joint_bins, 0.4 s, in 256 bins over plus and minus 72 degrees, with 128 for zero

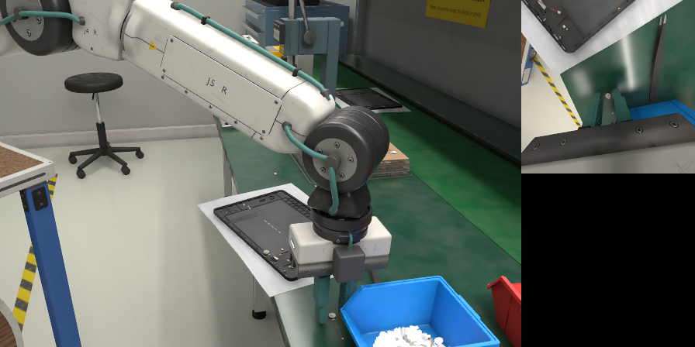R joints 84 71 41 0 68 -128, 328 -858 12, 0 0 -100, 70 -71 0, 20. Camera -114 -1045 418, 75 51 -41, 56 -83 0

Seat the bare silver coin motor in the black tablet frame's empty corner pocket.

128 128 128 128 128 128 47
